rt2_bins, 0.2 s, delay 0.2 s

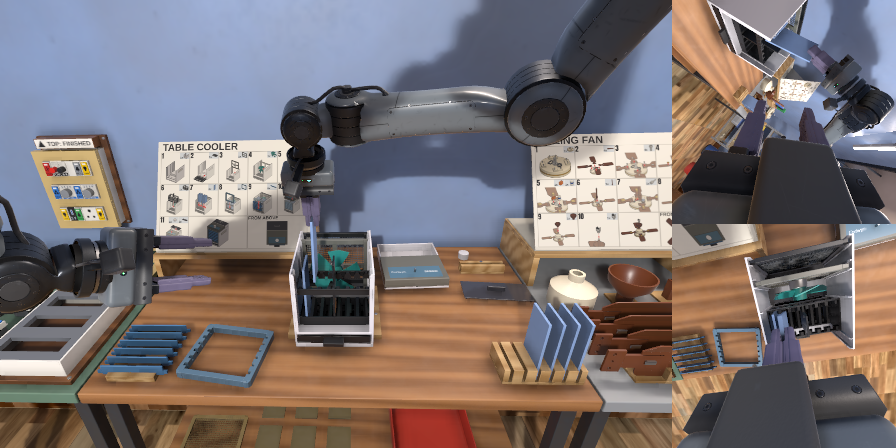R 511 -4 281, 20 -14 -97, -58 -81 0, 4. L 404 246 323, 14 -92 -35, 33 -29 90, 44. Base. Camera -100 330 608, 76 -48 -44, -55 -83 -3

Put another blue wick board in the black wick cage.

0 128 129 121 130 128 128 255 128 128 128 128 128 128 135 128 128 128
